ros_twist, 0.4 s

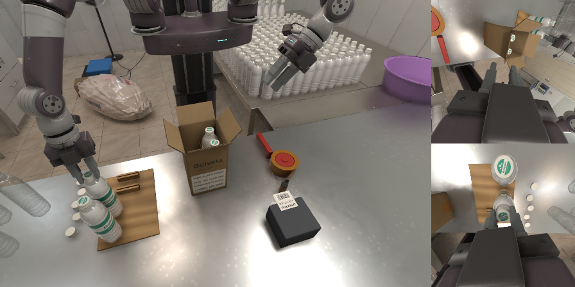R 519 -434 220, 14 2 -99, 18 -98 0, 29. L 469 121 384, 0 -63 -77, -1 -77 63, 30. Base. Camera 952 -189 690, -68 19 -71, 28 96 -1

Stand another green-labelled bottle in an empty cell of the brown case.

right_twist: {linear: {x: -0.002, y: 0.004, z: 0.057}, angular: {x: 0.00, y: 0.00, z: 0.00}}
right_gripper: {position: 0.019}
left_twist: {linear: {x: 0.001, y: -0.001, z: 0.000}, angular: {x: 0.00, y: 0.00, z: 0.00}}
left_gripper: {position: 0.030}
cmd_vel: {linear: {x: 0.000, y: 0.000}, angular: {z: 0.000}}
